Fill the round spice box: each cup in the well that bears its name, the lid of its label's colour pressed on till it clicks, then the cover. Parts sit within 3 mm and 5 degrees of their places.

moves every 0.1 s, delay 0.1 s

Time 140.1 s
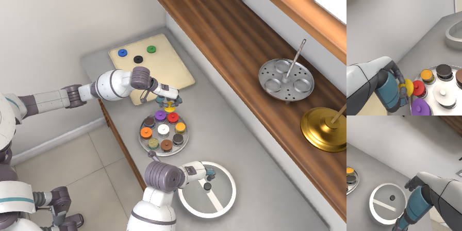C557 R522771355500600500592500539119t521486652i530630654m506630655e465767247 L504811468506600501401506489001t524459633i527430635m509445579e377814487

L526513462500509499500
L517515476500507499500
L508515488499505499500
L502512496499503499500
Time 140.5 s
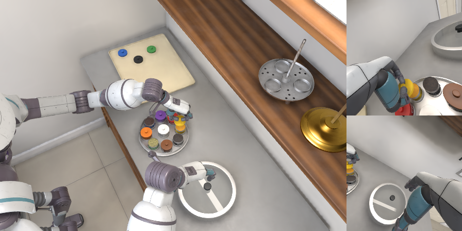C557 R522771355500600500592500539119t521486652i530630654m506630655e465767247 L515816452506600501400506501002t524459633i527430635m509444579e387814479

L500508500
hold
L500502500
hold
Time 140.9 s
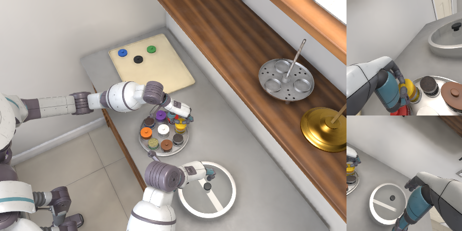C557 R522771355500600500592500539119t521486652i530630654m506630655e465767247 L516820451507600500400507504002t524459633i527430635m509444579e386816478

hold
hold
L500505499
L499511499
L499515498
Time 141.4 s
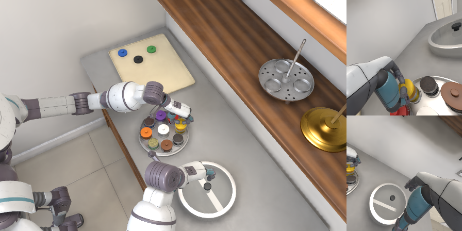C557 R522771355500600500592500539119t521486652i530630654m506630655e465767247 L516820451507600500400507504002t524459633i527430635m509444579e386816478

L500513500
L500511500
L500510500
L500509500
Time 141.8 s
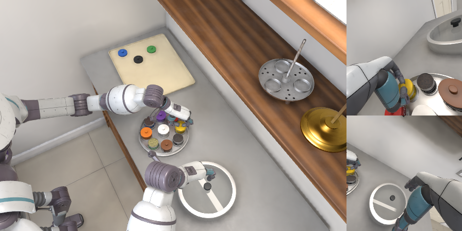C557 R522771355500600500592500539119t521486652i530630654m506630655e465767247 L515826450507600500400507504002t524459633i527430635m509444579e384818477

L500510500
L501513500
L501515500
hold
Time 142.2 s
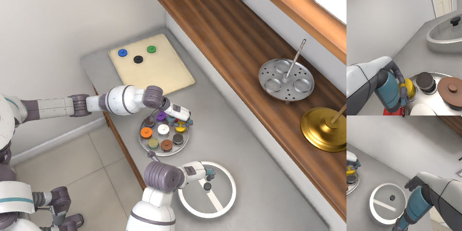C557 R521771355500600500592500539119t521486652i530630654m506630655e465767247 L515827450508600500400508504002t524459632i527430635m509444579e383819476

hold
L501509500t500497499i500504499e498500502
L501504500t500500501i500501500
L501499500t500501500i500499500
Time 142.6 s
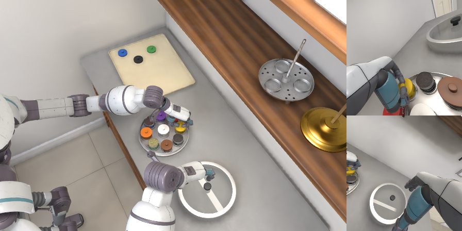C557 R521771355500600500592500539119t521486652i530630654m506630655e465767246 L515827450507600500400507504002t524460632i527430634m509444579e384818477

L500495500t500501500
L500489500t500501500i500499500
L499482501t500501500i500499500
L496475507500498500500t500505500i499494500m500500501
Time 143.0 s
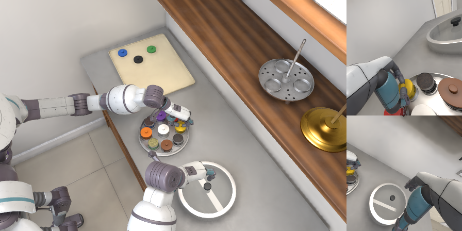C557 R522771355500600500592500539119t521486652i530630654m506630655e465767247 L515825450507600500400507504005t524461632i527428635m509444579e384817478

L491471517500496500500t500508501i498489500m500501507
L483473536500493500500t500509502i498488500
L475481553500491500500t500504501m500500507
L470489563500490501500m499500507
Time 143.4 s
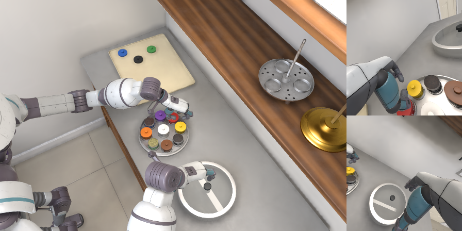C557 R522771355500600500592500539119t521486652i530630654m506630655e465767246 L512815457507600500400507499017t524469633i526418635m509445584e384814482

L469493565500490501500t500498500m499500506
L469496564500490501500m500501505
L469499564500490500500
L469500564500490500500
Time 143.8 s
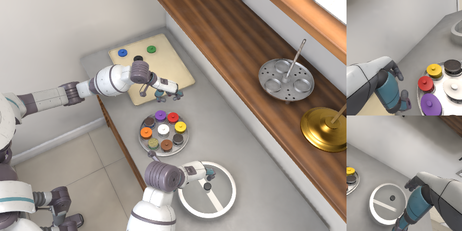C557 R522771355500600500592500539119t521486652i530630654m506630655e465767246 L499811483507600501401507485019t524469633i525415635m508445592e370812492

L469502564500489500500
L469503564500489501500
L470504564501490501500e466490519
L470505564501490501500
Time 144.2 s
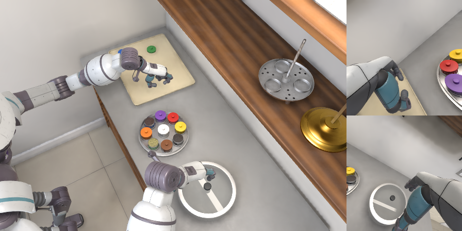C557 R522771355500600500592500539119t521486652i530630654m506630655e465767246 L486812508507600501405507470018t524469634i525415635m509446593e355810500

L469506564500490500500
L469509564500490500500
L469509565501490500500
L470511563501489500500
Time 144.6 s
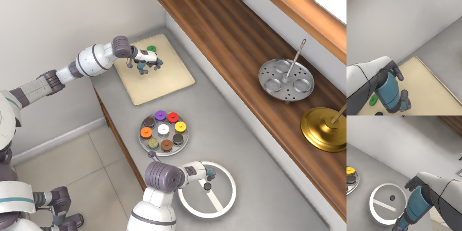C557 R522771355500600500592500539119t521486652i530630654m506630655e465767246 L473814534506600502410507457018t524469634i525415635m509446593e342807506

L470513563501489500500
L470516562500490500500
L471519560500490500500
L477521548501491500500
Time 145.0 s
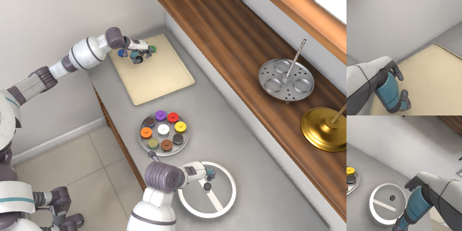C557 R522771355500600500592500539119t521486652i530630654m506630655e465767246 L460819559506600503417507445018t524469634i525415635m509446593e333804509

L484522534501492500500
L492519518501494500500
L497514507501496500500
L500509501
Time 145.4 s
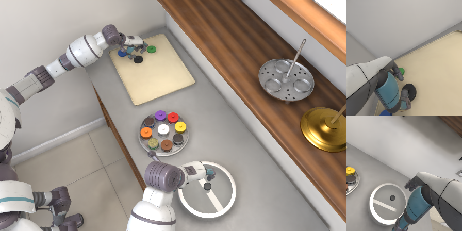C557 R522771355500600500592500539119t521486652i530630654m506630655e465767246 L452827575506600503423506436018t524469634i525415635m509446593e329804509

L500506499
hold
hold
hold
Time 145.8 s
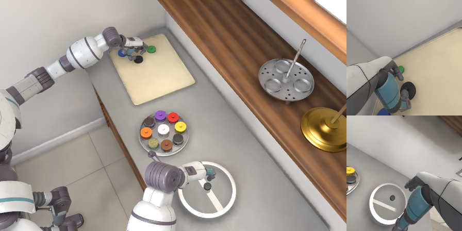C557 R522771355500600500592500539119t521486652i530630654m506630655e465767247 L452830575505600504424507435018t524469634i525415635m509446593e329805508

L500506500t500499500i500501501
L499512501t500496500i500504501
L499514501i500505500
L499510500t500496500i501506500
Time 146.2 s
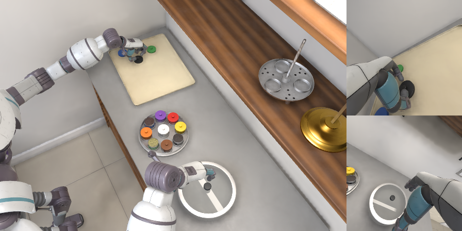C557 R522771355500600500592500539119t521486652i530630654m506630655e465767247 L452833575505600504424507435015t524467634i525417636m509446593e329806507

L500506500i501506500
Li500505500
Lt500498500i500505500
Lt500497500i501505500
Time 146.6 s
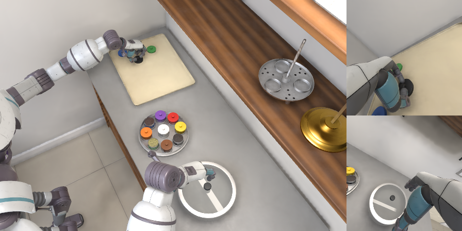C557 R522771355500600500592500539119t521486652i530630654m506630655e465767247 L452835575505600504424507435008t524463634i526424636m509446593e328807507

Lt500497500i501505500
Lt500496500i501505500
Lt500496500i500501500
Lt500500499i500501499
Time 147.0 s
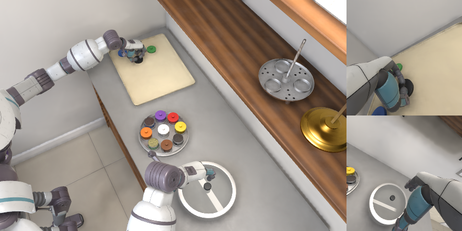C557 R522771355500600500592500539119t521486652i530630654m506630655e465767247 L452835575505600504424507435003t524460634i527429636m509446593e329807507

Lt501497498i501504498m500500498
Lt501495497i501507496m500501496
Lt501494497
Lt501493498i501507497m500500496
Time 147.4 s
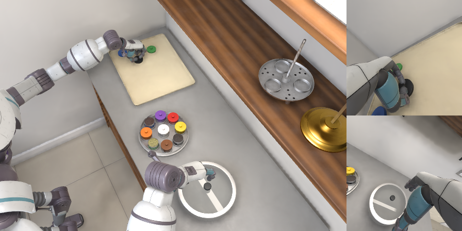C557 R522771355500600500592500539119t521486652i530630654m506630655e465767247 L452835575505600504424507435001t524460633i527430635m509446590e328807507

Lt501493498m500500496
L500496500m500500496
L500490500m500500496
L502481495500501500500
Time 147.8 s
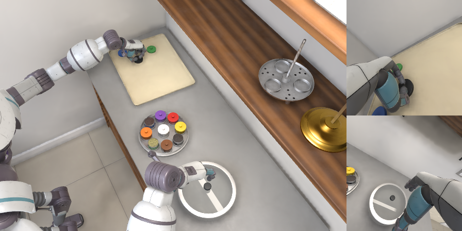C557 R522771355500600500592500539119t521486652i530630654m506630655e465767247 L452834575505600504424507435001t524459633i527430635m509447585e328807507

L506474485500502500500m500500496
L512472469500504500500
L519474453500506501500
L524479441500507501500m500499498
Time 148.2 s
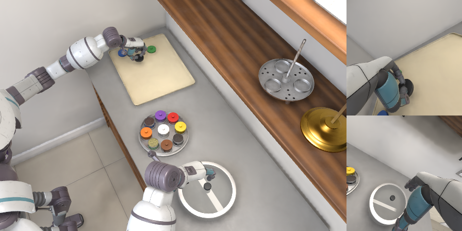C557 R522771355500600500592500539119t521486652i530630654m506630655e465767247 L455824567506600505422507438001t524459633i527430635m509446581e329805508

L526482437500508500500
L526486436499508500500
L525488436499508500500m500498499
L526489435499507500500
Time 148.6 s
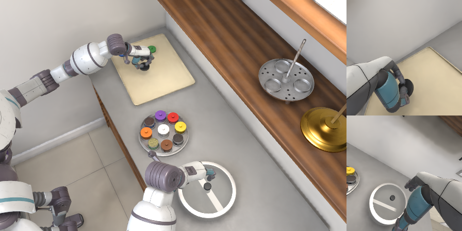C557 R522771355500600500592500539119t521486652i530630654m506630655e465767247 L466817542506600504416507446001t524459633i527430635m509445579e335807506

L526490435499507500500
L526492435499508501500
L526493435500508500500
L526493435500508500500
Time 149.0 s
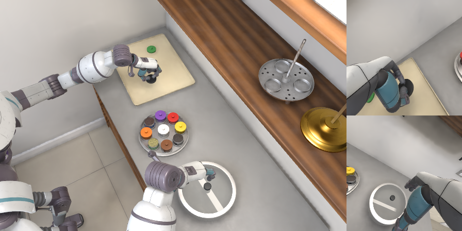C557 R522771355500600500592500539119t521486652i530630654m506630655e465767247 L477814516506600503411507455002t524459633i527430635m509444579e346811502

L526494435499508500500
L527495435499508500500e534505483
L527497436500507500500
L526497435500507500500
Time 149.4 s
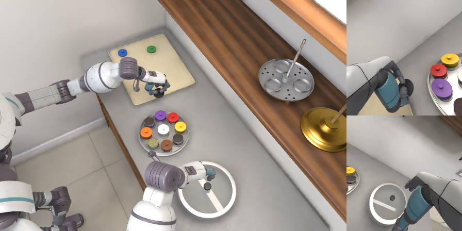C557 R522771355500600500592500539119t521486652i530630654m506630655e465766247 L488811490506600503406507465002t524459633i527430635m509444579e359814495

L526498435499508500500
L526499435499508500500
L526502435499508500500
L526504435500507499500
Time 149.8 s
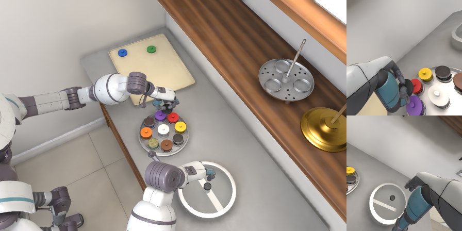C557 R522771355500600500592500539119t521486652i530630654m506630655e465766247 L499811464506600502403506475002t524459633i527430635m509444579e374816486

L526507435500507499500
L523510443500507500500e526502474
L518513455499507500500e518502480
L511515472499505500500
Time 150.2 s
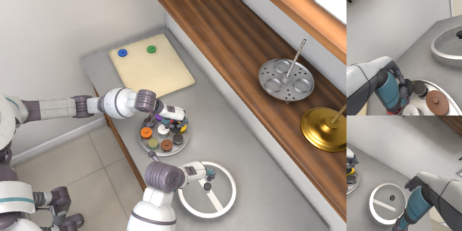C557 R522771355500600500592500539119t521486652i530630654m506630655e465766247 L510814439506600502401506485002t524459633i527430635m509444579e387818474

L505515486499503499500
L502511496500502499500
L500508499
L500504500
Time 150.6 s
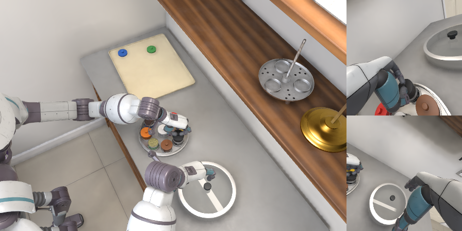C557 R522771355500600500592500539119t521486652i530630654m506630655e465766247 L512819434507600501401507489002t524459633i527430635m509444579e389819471

hold
hold
hold
L500506500
L500512499
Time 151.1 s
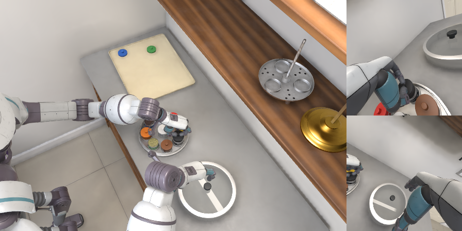C557 R522771355500600500592500539119t521486652i530630654m506630655e465766246 L512820434507600501401507489002t524459633i527430635m509444579e388820471

L499516499
L500513500
L500511500
L500510500
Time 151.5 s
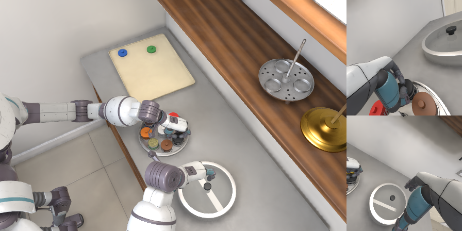C557 R522771355500600500592500539119t521486652i530630654m506630655e465766246 L512825434507600501401507489002t524459633i527430635m509444579e386822470

L500509500
L500511500
L500514500
L500516500
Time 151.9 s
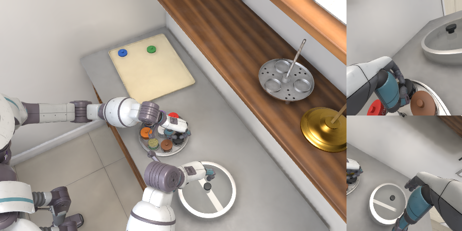C557 R522771355500600500592500539119t521486652i530630654m506630655e465766246 L512827434508600501401508489002t524459632i527430635m509444579e385822469

hold
hold
L501510500t500497500i500504499
L500504500t500500501i500501500
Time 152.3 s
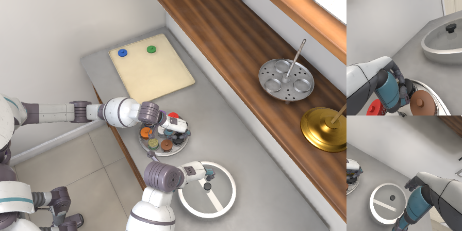C557 R521771355500600500592500539119t521486652i530630654m506630655e465766246 L512827434508600500401508489002t524459632i527429635m509444579e385823469

L500500500t500501500i500499500
L500495500
L500489500t500502500i500499500
L500482501i500499500
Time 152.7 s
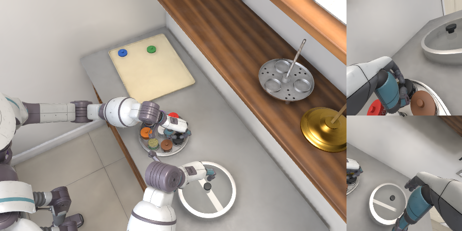C557 R522771355500600500592500539119t521486652i530630654m506630655e465767246 L512826434507600501401507489004t524461632i527428635m509444579e386822469

L498476508500498500500t500505500i499495500m500500501
L496472519500496500500t501509502i499489500m500501506
L491475540500494500500t500508501i498488500m500500507e495487522
L487482557500493500500m500500507
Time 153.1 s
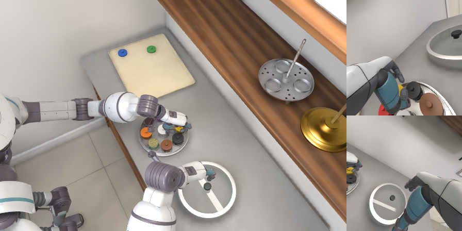C557 R522771355500600500592500539119t521486652i530630654m506630655e465766246 L511816439507600501401507486014t524467633i526420635m509445582e388819471

L484489568500491501500t500501500m500500507
L484492569500491501500t500499500m500501506
L484495569500491500500m500501505
L484497569500492500500
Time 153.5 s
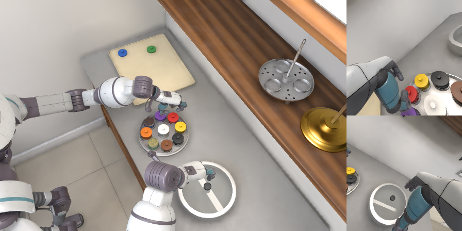C557 R522771355500600500592500539119t521486652i530630654m506630655e465766246 L504812465506600502404507474019t524469633i525415635m509445591e380816482

L484499569500492500500
L484500569501491500500
L484502569501491500500e476490522
L484502568500491500500e477489522
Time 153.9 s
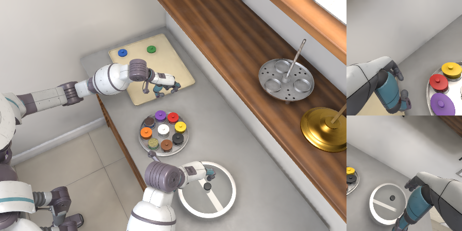C557 R522771355500600500592500539119t521486652i530630654m506630655e465766246 L497811493507600502407507463018t524469633i525415635m509445592e370813492

L484502569500491500500
L484503569501491500500
L484504569501492500500
L485505568500492500500
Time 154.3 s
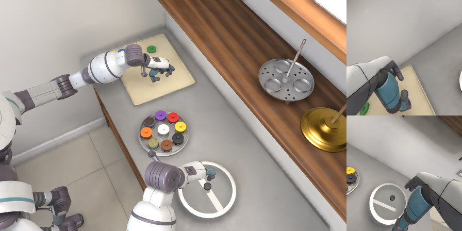C557 R522771355500600500592500539119t521486652i530630654m506630655e465767246 L490812521506600503412507452018t524469633i525415635m509445592e361809499

L485506568500491500500
L485506569501491500500
L484508569501491500500
L484508568501491499500
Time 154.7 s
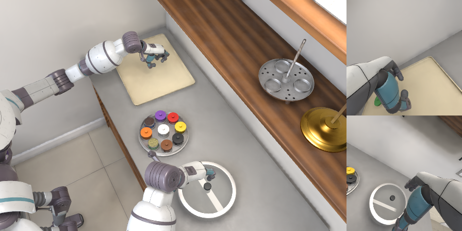C557 R522771355500600500592500539119t521486652i530630654m506630655e465767246 L483815548505600503419506442019t524469633i525415635m509445592e356804504

L484510568501491500500
L485512568501491500500
L485515567501491500500
L486518564502492499500
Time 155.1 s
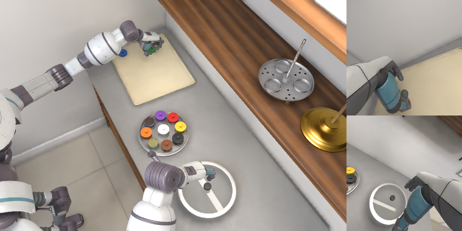C557 R522771355500600500592500539119t521486652i530630654m506630655e465767247 L476819576505600503426506433019t524469633i525415635m509445592e355799508

L488519553502492500500e505489504
L491519538502493500500e505492503
L496517520501495500500
L499515508
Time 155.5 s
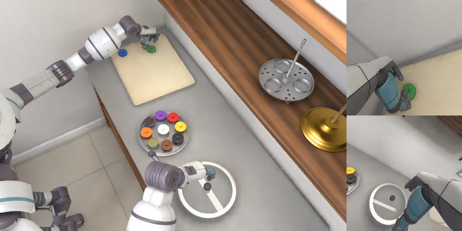C557 R522771355500600500592500539119t521486652i530630654m506630655e465766247 L470826595504600504434506425019t524469633i525415635m509445592e358795510

L501510501501499500500
L500506500
hold
L500501500
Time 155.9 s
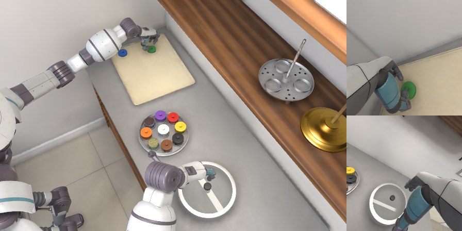C557 R522771355500600500592500539119t521486652i530630654m506630655e465767246 L470830596504600505435506425019t524469633i525415635m509445592e359795509

hold
hold
L501506500t500497500i500503500
L500511500t500495500i500505500
L500513500
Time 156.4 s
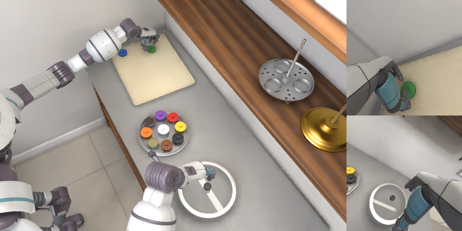C557 R522771355500600500592500539119t521486652i530630654m506630655e465766247 L471831596504600505435506425017t524468633i525416635m509445592e359796509

L500509500i500505500
L501505499i500505500
Lt500499500
L500501500t500498500i500505500
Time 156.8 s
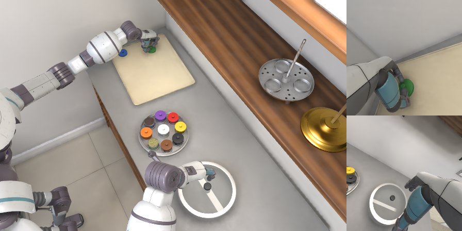C557 R522771355500600500592500539119t521486652i530630654m506630655e465767247 L471835596504600505435506424009t524464633i526422635m509445592e359797508

Lt500497500i500505500
Lt500497500
Lt500496500i500505500
Lt500496500i500505500
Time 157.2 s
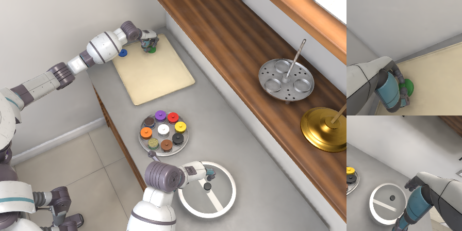C557 R522771355500600500592500539119t521486652i530630654m506630655e465767247 L470835596504600505435506425004t524461633i527427635m509445592e359797508

Lt500500499i500501500
Lt501498498i501502498m500500499
Lt501495497i501504496m500501496
Lt501493498i501505497
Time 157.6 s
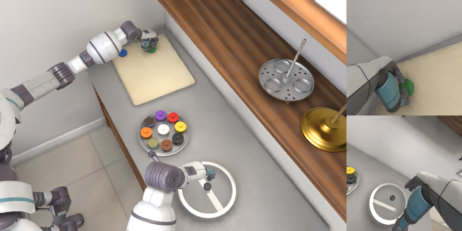C557 R522771355500600500592500539119t521486652i530630654m506630655e465767247 L470835596504600505435506425003t524460633i527429635m509445592e359797508

Lm500500496
Lt501493498i501506498m500500496
L500496500m500500496
L500490500m500500496
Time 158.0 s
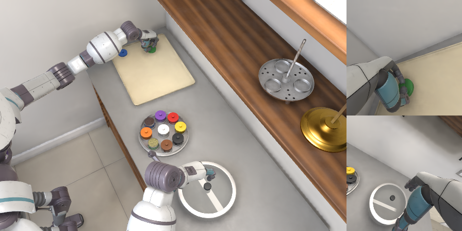C557 R522771355500600500592500539119t521486652i530630654m506630655e465767247 L470835596504600505435506425001t524459633i527429635m509446586e359797508

L501481494
L501475483500502500500i501507497m500500496
L501473466500504500500
L501475449500506500500
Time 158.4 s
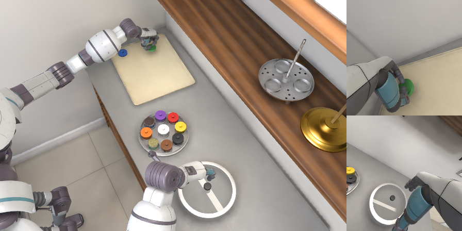C557 R522771355500600500592500539119t521486652i530630654m506630655e465766247 L471827592504600505434507426001t524459633i527430635m509446582e358796509

L502480436500506500500m500499498
L502484431500507500500
L503487430499507501500
L503489430498507501500e490511495
